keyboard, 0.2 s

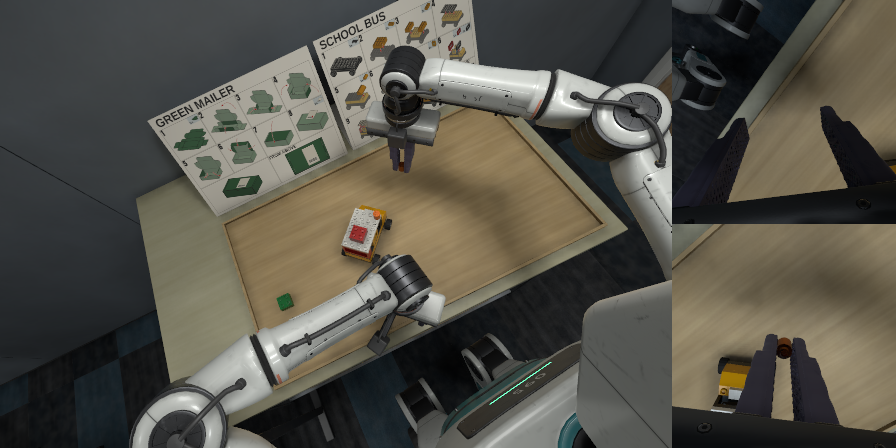R 36 658 426, 0 100 0, 94 0 -35, 14. L 11 718 109, 0 100 0, -94 0 35, 73. Base. Camera 811, -16 90 40, 98 17 0

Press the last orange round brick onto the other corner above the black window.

R> a33 r8 s27 x14
